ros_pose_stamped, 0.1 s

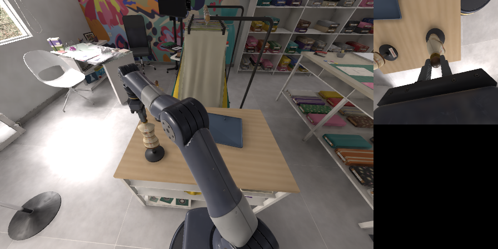R 489 426 1083, -1 -1 -100, -99 -11 1, 24. Base. Head 6 45. Camera 22 163 1534, 70 7 -71, 10 -100 0
pose: {position: {x: 0.4895, y: 0.4262, z: 1.0829}, orientation: {x: 0.744, y: -0.668, z: -0.001, w: 0.006}}
gripper: {position: 0.0239}
base: {forward: 0.0000, left: 0.0000, turn_left: 0.000}
head: {pan: 0.098, tilt: 0.794}

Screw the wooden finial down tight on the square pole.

pose: {position: {x: 0.4895, y: 0.4271, z: 1.0831}, orientation: {x: 0.567, y: -0.824, z: 0.001, w: 0.009}}
gripper: {position: 0.0000}
base: {forward: 0.0000, left: -0.0002, turn_left: 0.000}
